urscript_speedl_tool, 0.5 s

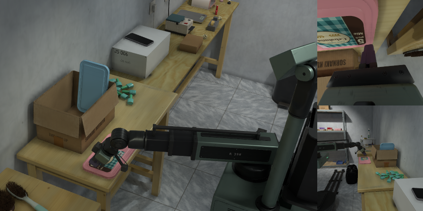R -168 1186 1283, -55 83 12, -22 0 -98, 0. Camera 1238, 5 57 82, 100 -8 0

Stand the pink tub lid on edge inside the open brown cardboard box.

speedl(in_tool([0.002, -0.001, 0.008, 0.00, -0.02, 0.00]), a=5)
rq_move(255)
